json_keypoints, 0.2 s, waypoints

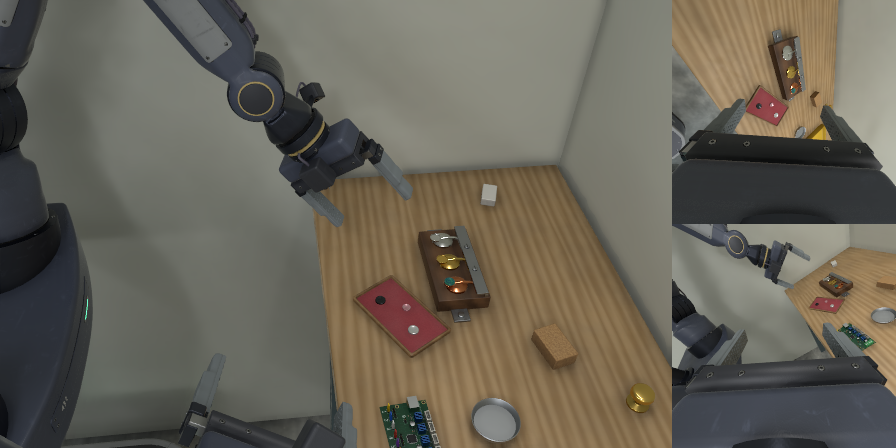R 423 -194 240, 13 93 -34, 89 -26 -38, 110. L 555 154 146, 62 -14 -77, 72 -31 63, 110. Camera 437 -515 744, 8 72 -68, 99 -11 0
{"right": {"points": [407.8, -305.4, 280.3, 365.7, -176.6, 264.4, 481.2, -210.6, 215.2]}, "left": {"points": [480.7, 170.4, 239.3, 601.2, 133.5, 187.1, 508.3, 173.9, 105.7]}}

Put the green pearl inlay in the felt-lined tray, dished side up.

{"right": {"points": [407.6, -305.6, 280.3, 365.5, -176.8, 264.4, 481.0, -210.7, 215.3]}, "left": {"points": [495.4, 144.7, 218.9, 612.5, 95.9, 168.6, 535.6, 165.4, 90.1]}}
